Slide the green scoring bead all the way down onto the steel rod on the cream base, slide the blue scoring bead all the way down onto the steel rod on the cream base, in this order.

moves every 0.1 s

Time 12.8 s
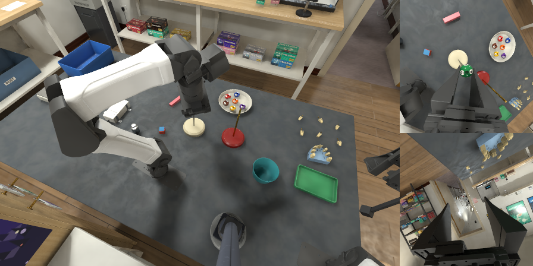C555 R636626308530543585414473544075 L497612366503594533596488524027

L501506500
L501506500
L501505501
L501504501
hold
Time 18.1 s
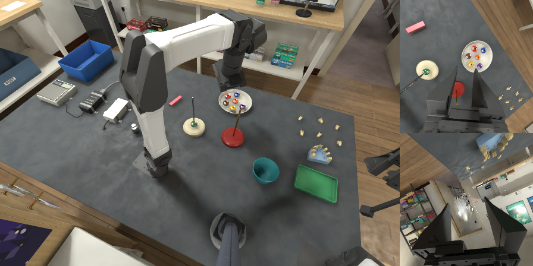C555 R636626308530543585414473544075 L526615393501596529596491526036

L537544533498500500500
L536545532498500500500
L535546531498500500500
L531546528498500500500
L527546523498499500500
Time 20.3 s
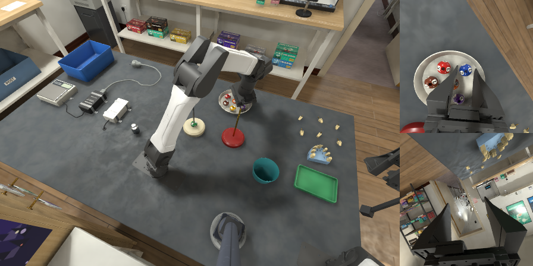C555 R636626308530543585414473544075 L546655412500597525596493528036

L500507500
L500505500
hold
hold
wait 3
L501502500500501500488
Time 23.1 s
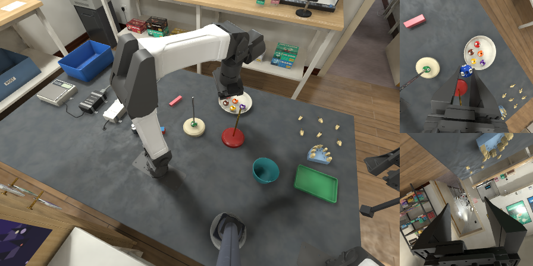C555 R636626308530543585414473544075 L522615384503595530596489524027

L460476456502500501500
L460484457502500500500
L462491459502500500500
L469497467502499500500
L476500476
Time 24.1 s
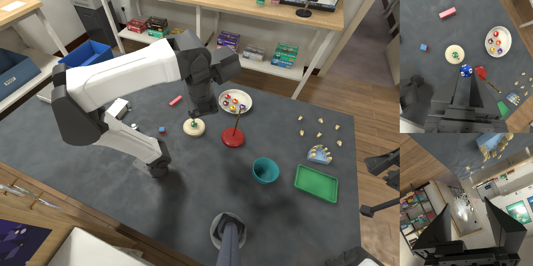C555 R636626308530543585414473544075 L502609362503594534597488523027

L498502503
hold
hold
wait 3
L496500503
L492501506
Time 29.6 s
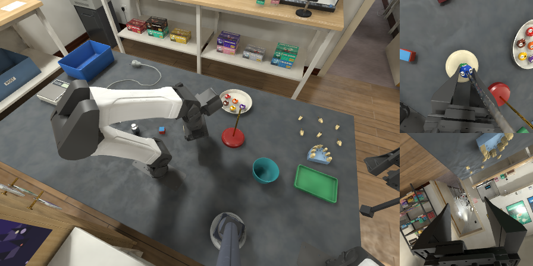C555 R636626308530543585414473544075 L497646366503594534597488524027

L500509501
L501506501
hold
hold
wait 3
L501500501501500500510
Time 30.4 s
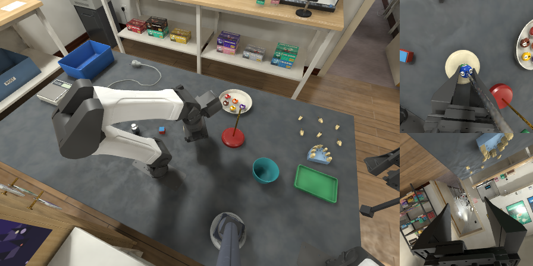C555 R636626308530543585414473544075 L497648366503594533597489523027

L501500501501500500509
hold
hold
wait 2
L501490500500500500539
L501479499
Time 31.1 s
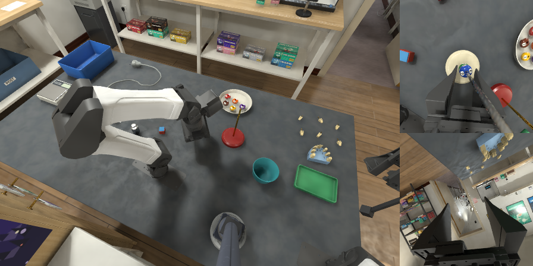C555 R636626308530543585414473544075 L497646366503594534597489523049

L501464498
L500454497
L499446497
L499443498
L495443502501497500500
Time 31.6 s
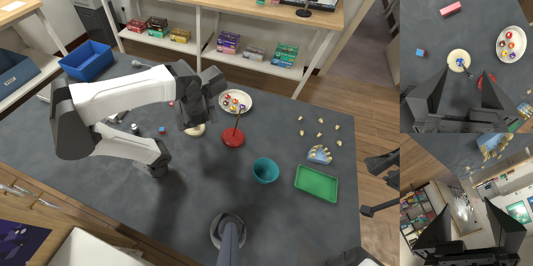C555 R636626308530543585414473544075 L498623366503594534597488523075

L489446507501494500500
L479459512500488501500
L470474518500483501500
L465486521500481501500
L464493523500481500500
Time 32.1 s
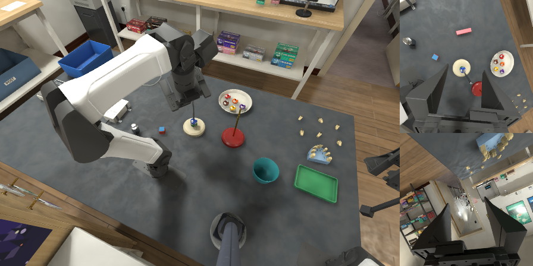C555 R636626308530543585414473544075 L486608373495594534589488545075

L469497521499484500500
L476498517499488500500
L487499510500493500500
hold
L500500502
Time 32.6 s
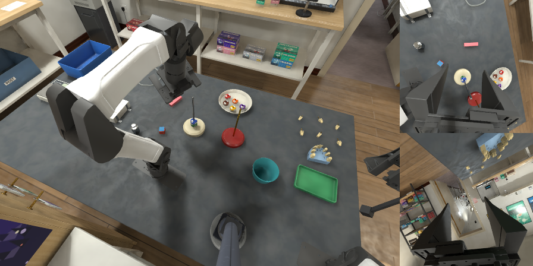C555 R636626308530543585414473544075 L478608378489594533580489558075

hold
L501500501
hold
hold
hold
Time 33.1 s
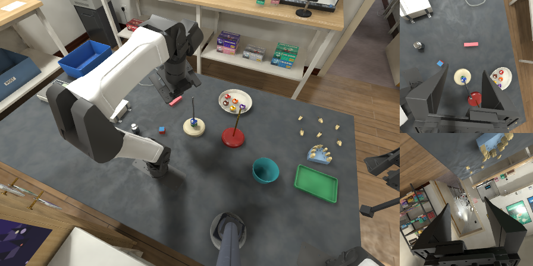C555 R636626308530543585414473544075 L478608378489594533580489558075

hold
hold
hold
hold
hold
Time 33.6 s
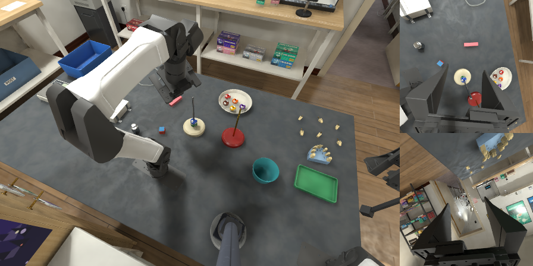C555 R636626308530543585414473544075 L478608378489594533580489558075

done
